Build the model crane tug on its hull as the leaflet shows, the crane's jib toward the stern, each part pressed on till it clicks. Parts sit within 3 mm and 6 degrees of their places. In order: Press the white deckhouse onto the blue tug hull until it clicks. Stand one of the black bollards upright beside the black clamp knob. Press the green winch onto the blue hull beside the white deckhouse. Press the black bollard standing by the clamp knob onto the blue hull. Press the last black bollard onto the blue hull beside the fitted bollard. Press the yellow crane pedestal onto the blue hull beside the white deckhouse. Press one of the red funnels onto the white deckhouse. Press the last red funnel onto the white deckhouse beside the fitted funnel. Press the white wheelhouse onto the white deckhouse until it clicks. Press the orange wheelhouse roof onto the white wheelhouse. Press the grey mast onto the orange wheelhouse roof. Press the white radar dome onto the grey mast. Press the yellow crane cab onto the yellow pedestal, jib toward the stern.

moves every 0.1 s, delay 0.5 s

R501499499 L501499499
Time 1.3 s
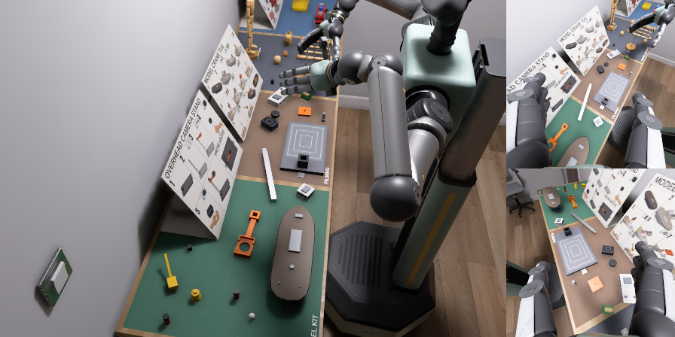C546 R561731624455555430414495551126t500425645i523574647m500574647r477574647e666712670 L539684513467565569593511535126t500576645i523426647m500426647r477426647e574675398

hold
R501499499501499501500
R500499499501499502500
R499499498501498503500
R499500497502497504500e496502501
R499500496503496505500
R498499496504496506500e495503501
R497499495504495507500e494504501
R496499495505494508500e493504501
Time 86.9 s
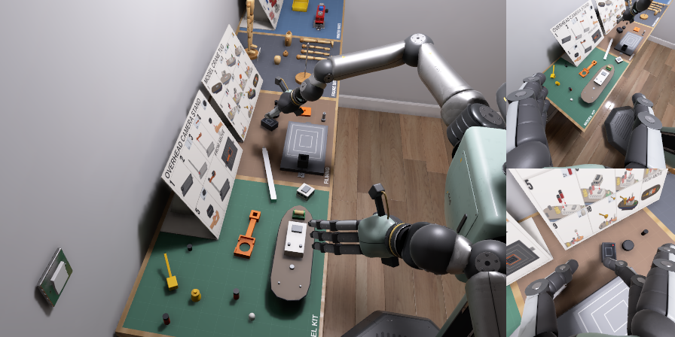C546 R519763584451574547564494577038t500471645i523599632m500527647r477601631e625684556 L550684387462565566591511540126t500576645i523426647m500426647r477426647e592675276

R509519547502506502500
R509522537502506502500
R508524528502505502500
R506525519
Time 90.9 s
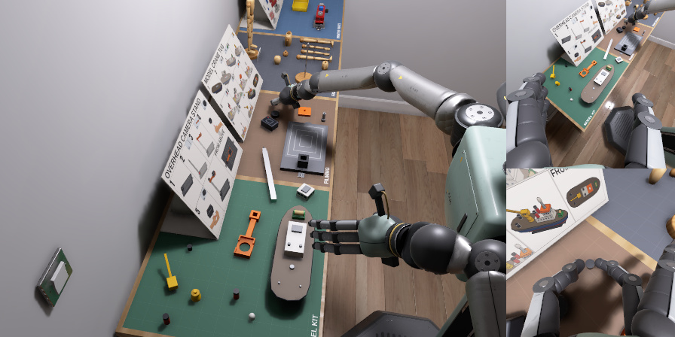C546 R526791633459567562580494560011t500483645i523603629m500513647r477601630e608703549 L550684388462565566591511540126t500576645i523426647m500426647r477426647e592675275

Rt500505500
Rt500503499m500495498r500501499
Rt500505498i500497503m500491496r500498502
Rt500503498i500495504m500492497r500496503
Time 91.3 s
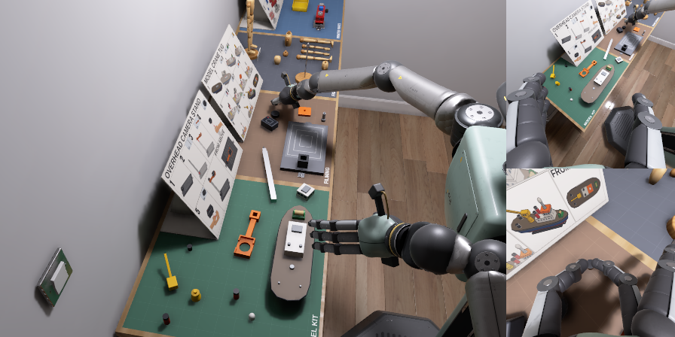C546 R526791633459567562580494560000t500489645i523603629m500507647r477601630e608703549 L550684388462565566591511540126t500576645i523426647m500426647r477426647e592675275

Ri500495504r500496503
Ri500496503r500497502
Ri500497503m500493497r500498502
Rt500498499i500499501m500500498r500501500
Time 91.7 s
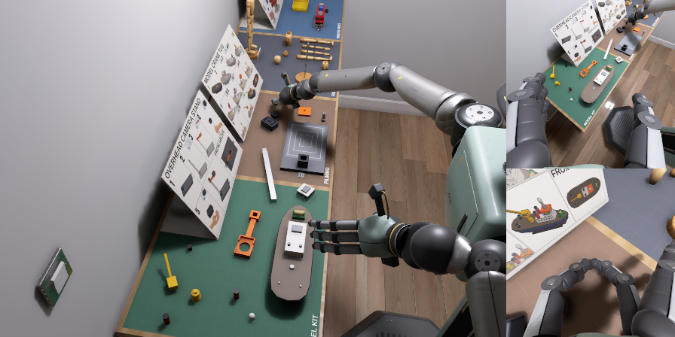C546 R526791633459567562580494560000t500491645i523603629m500506647r477601631e608703549 L550684387462565566591511540126t500576645i523426647m500426647r477426647e592675275

Rt500489500i500503497m500512500r500504497
Rt500482500i500506495m500521500r500505495
Rt500483500i500506495m500520500r500504496
Rr500504496
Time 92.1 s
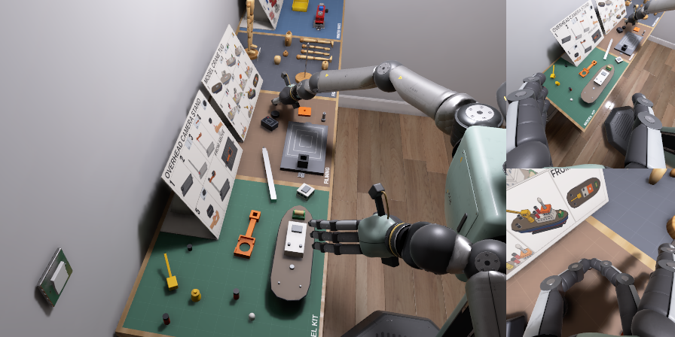C546 R526791633459567562580494560000t500490645i523597634m500505647r477597634e608703549 L550684387462565566591511540126t500576645i523426647m500426647r477426647e592675275

Ri500501499
Rr500504496
R501498499
R501495499i500502498
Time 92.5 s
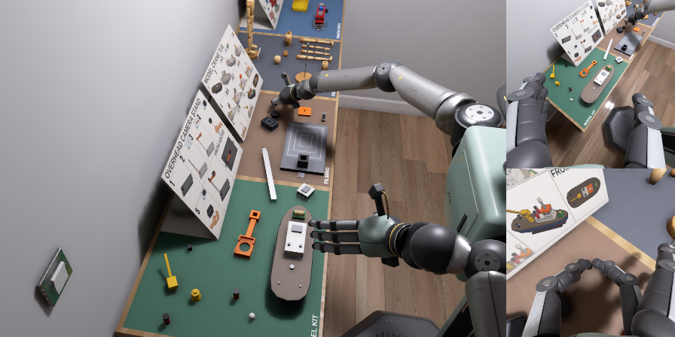C546 R526791633459567562580494560020t500480645i523600631m500518647r477599632e608703549 L550684388462565566591511540126t500576645i523426647m500426647r477426647e592675275

R501493499
R501492499r500507494
R501492499
R501490499r500504496
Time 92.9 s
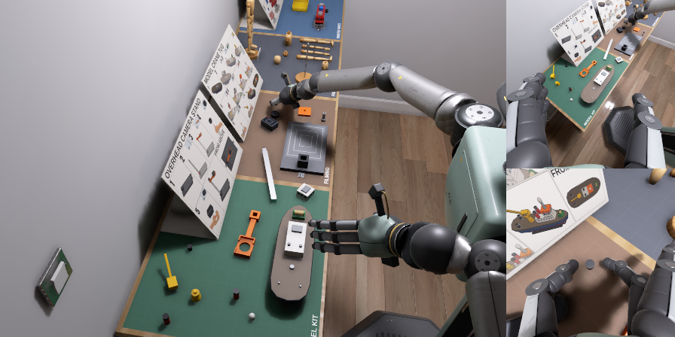C546 R526791633459567562580494560037t500472645i523601631m500527646r477598633e608703549 L550684388462565566591511540126t500576645i523426647m500426647r477426647e592675275

R501488499
R502491499
Rr500504497
Rr500504496
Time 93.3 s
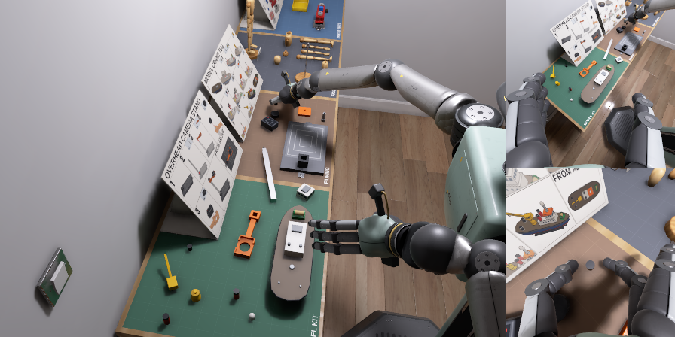C546 R526789633459567562580494560037t500472645i523601631m500527646r477600632e609701550 L550684388462565566591511540126t500576645i523426647m500426647r477426647e592675275

R500498499
Rr500501499
hold
hold
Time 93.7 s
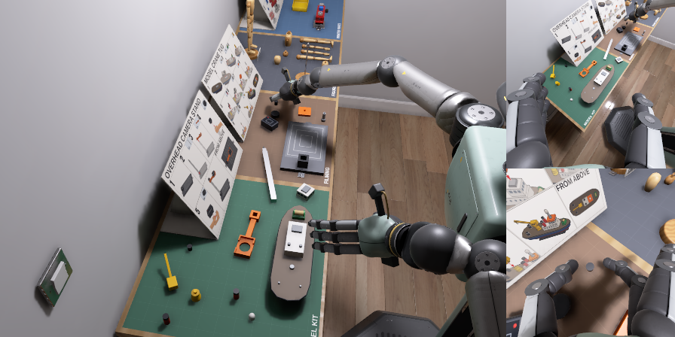C546 R526786632459567562580494560037t500472645i523601631m500527646r477599632e611699551 L550684387462565566591511540126t500576645i523426647m500426647r477426647e592675275

R501499500
R500499500
R500499500
hold
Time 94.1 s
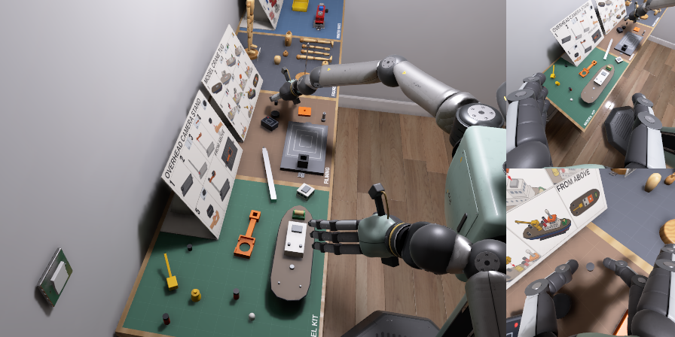C546 R526786632459567562580494560037t500472645i523601631m500527646r477603629e611699551 L550684388462565566591511540126t500576645i523426647m500426647r477426647e592675275

hold
hold
R501502498500501501500t500503500i500502498m500497500
R501505498t500505500m500496500
R501508498m500496500
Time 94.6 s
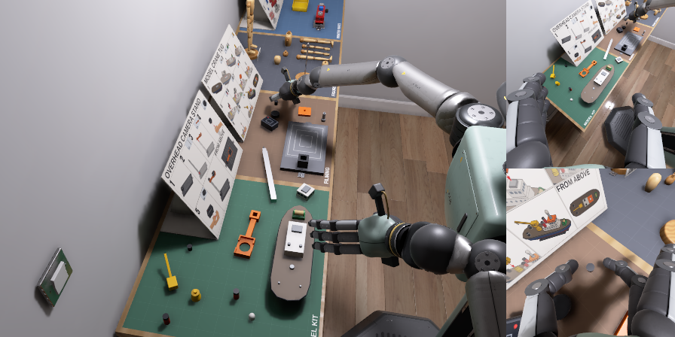C546 R526786633459567562580494560037t500472645i523601631m500527646r477603629e610700550 L550684388462565566591511540126t500576645i523426647m500426647r477426647e592675276

R501510499t500503499i500501499m500496499r500499501
R501508499t500501500i500502498m500499500r500499500
R501505499t500501500i500502498m500498500
Rt500504499i500500499m500494498r500497503
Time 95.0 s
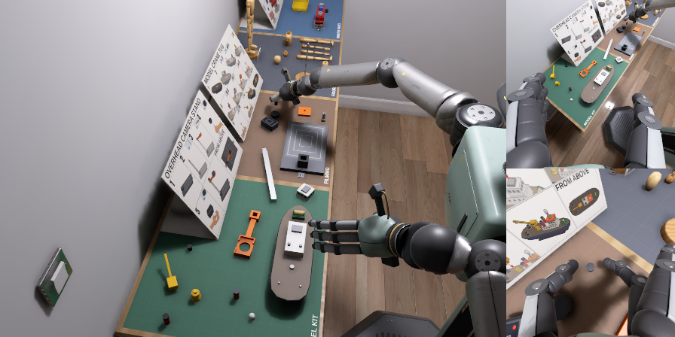C546 R526787633459567562580494560034t500473645i523601631m500525646r477603629e610700550 L550684387462565566591511540126t500576645i523426647m500426647r477426647e592675275

Rt500500501i500502498m500499500r500501499
Ri500504496m500501501
Rt500499501i500503498r500501499
Rt500501500i500504496m500500501
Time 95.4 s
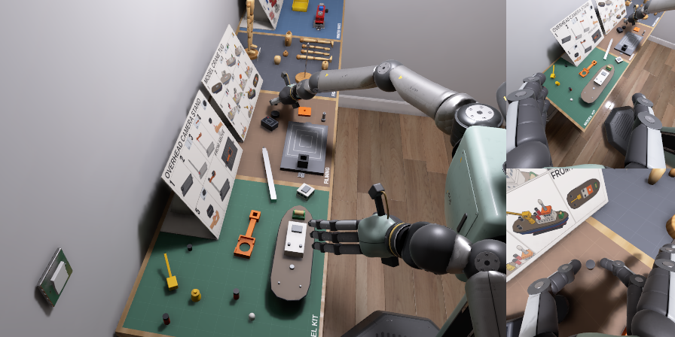C546 R526791633459567562580494560028t500476644i523600631m500522646r477601630e608703549 L550684388462565566591511540126t500576645i523426647m500426647r477426647e592675276

R501500499500499500500t500505500m500496500
R500502499t500506500m500495500
Rm500495500
Rt500505500m500495500
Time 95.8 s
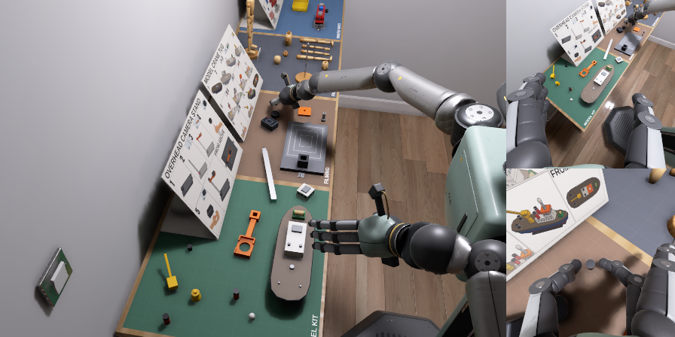C546 R526791633459567562580494560027t500476645i523599632m500521646r477599632e608703549 L550684387462565566591511540126t500576645i523426647m500426647r477426647e592675275

Rt500505500m500495500
Rt500505500m500495500
Rt500505500m500495500
Rt500501500m500499500
